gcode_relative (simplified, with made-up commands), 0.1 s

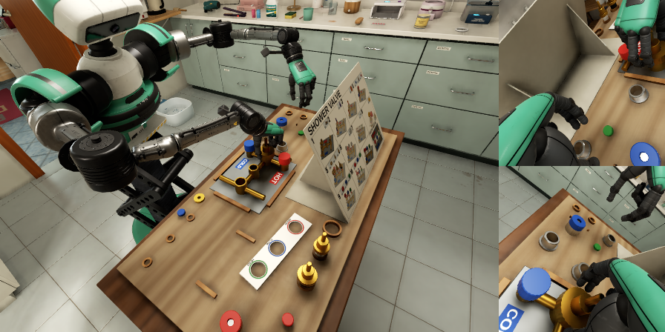R 537 48 77, 0 -1 -100, 31 95 -1, 60, tips 15 10 124, 24 84 126, 6 84 126, -10 40 65, -22 39 59. L 596 272 144, 0 0 -100, -70 71 0, 47, tips 15 -15 124, 23 -77 125, 6 -78 125, -10 -40 66, -21 -39 59. Base. Camera 738 -545 604, -30 66 -69, 94 34 -8

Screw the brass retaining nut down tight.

T1 G91 G1 X0.2 Y-0.3 Z0.3 A0.0 B-0.1 C11.1 S59.7
